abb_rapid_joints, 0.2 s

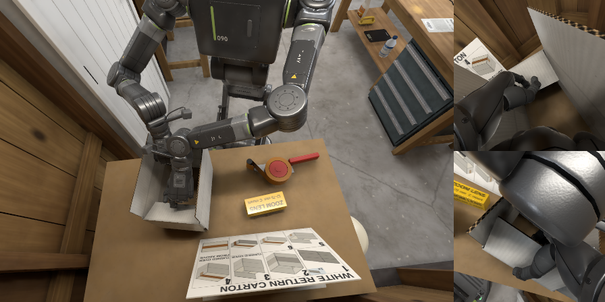R joints 43 34 -47 111 47 -88 43, 435 -110 190, -24 11 -97, 95 25 -21, 19, tips 23 -2 123, 19 28 79, 5 35 72, -9 32 67, -20 34 62. L joints 80 0 -103 69 46 -67 100, 556 -85 151, 3 -13 -99, -98 -21 0, 0, tips 53 -74 96, 21 -78 125, 6 -35 72, -9 -33 67, -20 -34 62. Torso joints 388. Base. Camera 700 157 874, -43 -15 -89, -25 97 -4
T_ROB_R: MoveAbsJ [43.1,34.4,-46.9,111.5,46.7,-87.6,43.3], vmax, fine, tool0;
T_ROB_R: g_MoveTo 18.5;
T_ROB_R: Set_thumb [23.4,-1.9,122.5];
T_ROB_R: Set_index [18.6,28.3,79.4];
T_ROB_R: Set_middle [5.1,34.9,71.7];
T_ROB_R: Set_ring [-9.0,32.2,67.5];
T_ROB_R: Set_little [-19.8,33.6,62.4];
T_ROB_L: MoveAbsJ [80.0,-0.1,-103.4,69.3,45.6,-67.2,99.6], vmax, fine, tool0;
T_ROB_L: g_MoveTo 0.0;
T_ROB_L: Set_thumb [52.7,-73.6,95.7];
T_ROB_L: Set_index [21.2,-77.6,124.9];
T_ROB_L: Set_middle [6.1,-35.2,71.7];
T_ROB_L: Set_ring [-9.2,-33.3,67.4];
T_ROB_L: Set_little [-19.6,-33.9,61.9];
Set_torso [387.7];
Set_base [0.0,0.0,0.0];

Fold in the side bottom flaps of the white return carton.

T_ROB_R: MoveAbsJ [41.4,36.0,-46.7,115.5,43.3,-86.0,44.9], vmax, fine, tool0;
T_ROB_R: g_MoveTo 3.1;
T_ROB_R: Set_thumb [17.3,10.2,123.1];
T_ROB_R: Set_index [18.9,25.6,76.4];
T_ROB_R: Set_middle [5.4,34.3,71.9];
T_ROB_R: Set_ring [-9.2,32.5,67.3];
T_ROB_R: Set_little [-19.0,33.7,62.5];
T_ROB_L: MoveAbsJ [80.8,0.0,-102.7,68.4,46.7,-67.1,98.0], vmax, fine, tool0;
T_ROB_L: g_MoveTo 0.4;
T_ROB_L: Set_thumb [53.7,-73.6,94.7];
T_ROB_L: Set_index [21.2,-78.3,125.0];
T_ROB_L: Set_middle [6.1,-35.8,71.8];
T_ROB_L: Set_ring [-9.5,-33.6,66.0];
T_ROB_L: Set_little [-19.2,-34.2,61.7];
Set_base [-0.1,0.0,0.0];
